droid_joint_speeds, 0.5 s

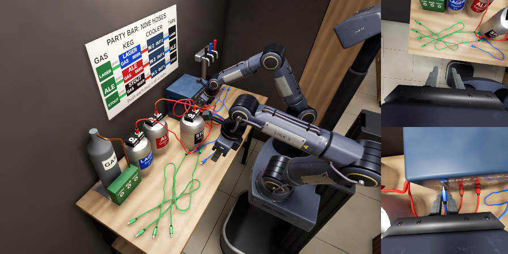R joints -36 45 -39 93 7 26 3, 596 -152 926, 43 -1 -90, -2 -100 0, 14. L joints -3 -27 -2 107 -21 84 0, 276 330 1163, 26 1 -97, 4 -100 0, 31. Torso joints 499. Base. Camera 106 814 1759, 36 -64 -68, -86 -50 1

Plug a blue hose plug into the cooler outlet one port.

[0.05, 0.05, 0.03, -0.10, 0.01, 0.04, -0.01, 1.00, 0.00, 0.00, 0.00, 0.00, 0.00, 0.00, 0.00, 0.72, 0.000, 0.000, 0.000, 0.000]
